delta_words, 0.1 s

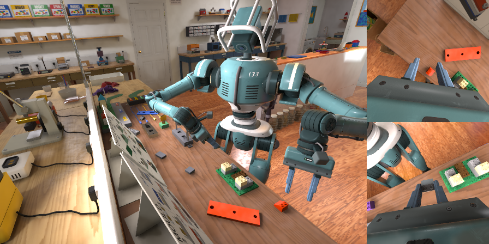R 113 479 723, 65 75 14, 23 -2 -97, 30. L 307 441 392, -19 95 -27, -82 0 57, 43. Base. Camera 583, -3 45 89, 100 6 0

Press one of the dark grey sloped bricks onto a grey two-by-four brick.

R right 33 down 15 near 48 ccw 8 tipleft 2 close 30 L right 0 tipaway 0 B500500500
